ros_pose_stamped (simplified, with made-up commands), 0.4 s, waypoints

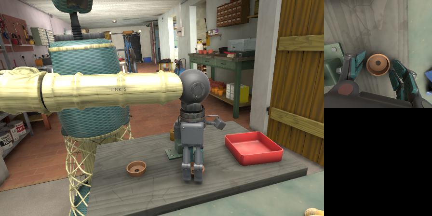R 692 289 22, 0 -1 -100, 86 -50 0, 74. Camera 1110 90 362, -91 26 -33, 30 95 -8
pose: {position: {x: 0.6923, y: 0.2888, z: 0.0221}, orientation: {x: 0.867, y: 0.499, z: -0.001, w: 0.003}}
gripper: {position: 0.0744}

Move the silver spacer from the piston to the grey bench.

pose: {position: {x: 0.6914, y: 0.2892, z: 0.0630}, orientation: {x: 0.867, y: 0.499, z: -0.001, w: 0.004}}
